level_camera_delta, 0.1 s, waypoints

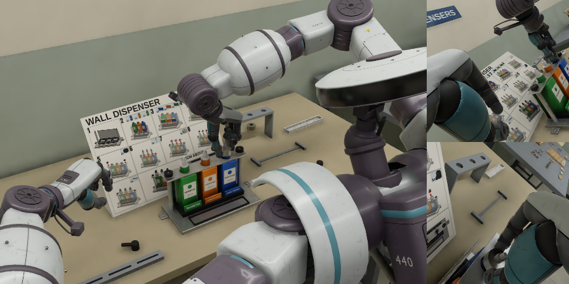R 22 704 1122, 1 100 0, 72 -1 70, 16, tips 22 33 153, 23 83 156, 9 56 78. L -273 657 854, 19 81 55, -27 58 -77, 4, tips 21 -41 153, 24 -76 155, 8 -54 93. Base. Camera 1671, -1 52 85, 100 2 0

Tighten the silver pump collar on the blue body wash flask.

R500500499500464500502t500498500i500500500m500499501 L500500500500500500501t500499500i500500500m500500500 B500500500
